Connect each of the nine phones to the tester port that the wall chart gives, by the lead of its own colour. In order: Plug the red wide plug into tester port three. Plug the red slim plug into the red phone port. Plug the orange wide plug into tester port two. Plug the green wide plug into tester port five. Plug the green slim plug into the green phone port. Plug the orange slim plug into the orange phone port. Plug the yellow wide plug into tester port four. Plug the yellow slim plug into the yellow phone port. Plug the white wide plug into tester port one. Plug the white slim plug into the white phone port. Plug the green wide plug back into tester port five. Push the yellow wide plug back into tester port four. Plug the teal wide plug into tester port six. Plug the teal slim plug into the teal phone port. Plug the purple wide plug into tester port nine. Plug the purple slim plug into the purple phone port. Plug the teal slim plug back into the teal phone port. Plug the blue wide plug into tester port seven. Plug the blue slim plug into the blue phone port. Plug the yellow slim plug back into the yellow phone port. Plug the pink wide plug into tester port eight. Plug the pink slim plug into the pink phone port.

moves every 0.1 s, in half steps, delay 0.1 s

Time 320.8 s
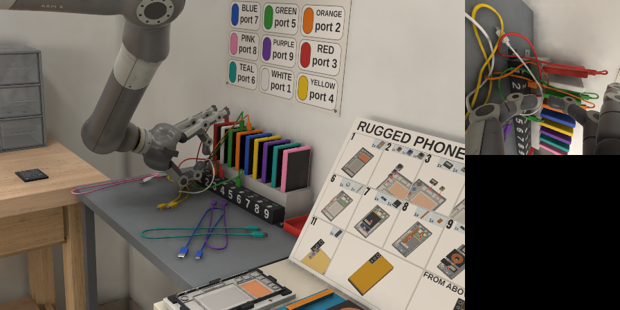C516 R489596565577536552529407520015t500480658i530621661m500518660r470624657e469497472

R513506509
Ri500503497
hold
Ri500503497
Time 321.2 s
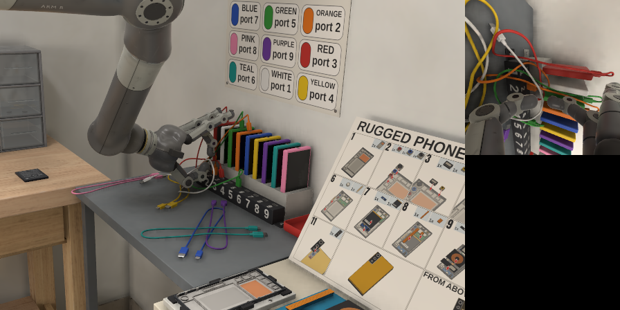C516 R492597566577536552529407520015t500480658i530619662m500518660r470624657e468497474

Ri500503497
R502500501t500505500i500507494m500495500
R503500503
Rt500505500m500495500
Rt500504500m500495500
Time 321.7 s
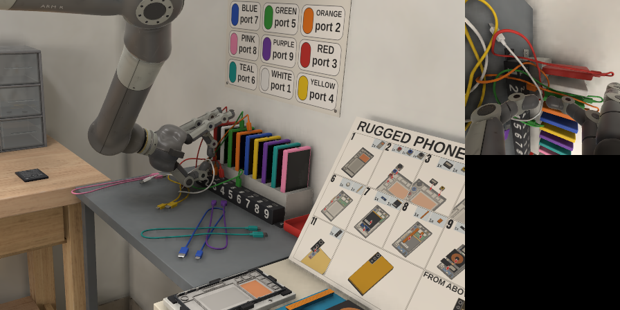C516 R492597567577536552529407520009t500483658i530621660m500515660r470624657e468497474

Rt500504500m500495500
Rt500504500m500495500
Rt500504500m500495500
Rt500505499m500494499
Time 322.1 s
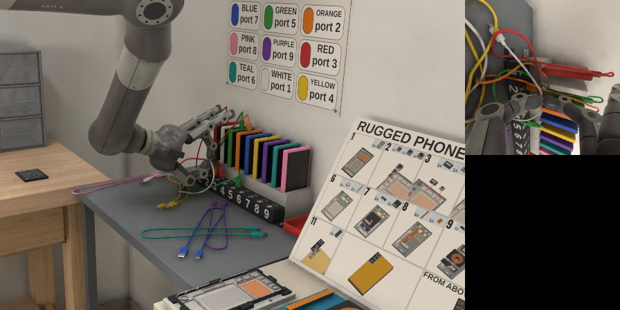C516 R492597567577536552529407520001t500486659i530624657m500510661r470624657e468497474

Rt500505499m500494499
Rt500503498m500495497
Rt500506495i500497503m500489493r500496504
Rt500510493i500493506m500484490r500493506
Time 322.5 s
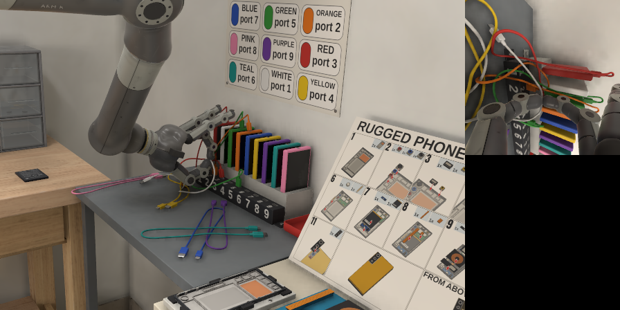C516 R492597567577536553529407520000t500488660i530625657m500509662r470624657e468497474

Ri500491508r500493506
Ri500492506r500492506
R497496500i500492506r500492506
R490486502i500494505r500492506e504496493
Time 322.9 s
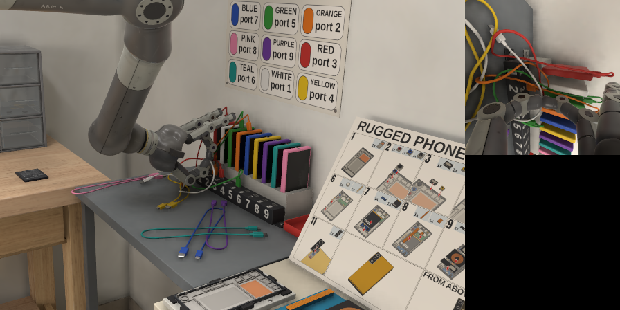C516 R492597567577536552529407520000t500489658i530615665m500506660r470617663e468497474

R486478504r500492505
R485476503i500499500r500492505
R485476505i500498501r500492505
R485476505i500495503r500492505
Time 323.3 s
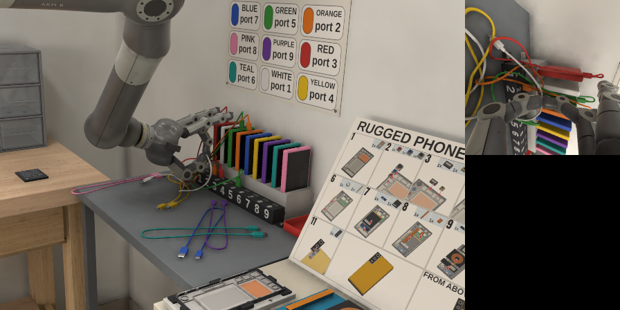C516 R489593567577536553529407520000t500489658i530608670m500507660r470607670e468495473

R486476504i500494503r500494503
R485476505r500497501
R485476508i500496502r500499500
R488476508i500495502r500497501
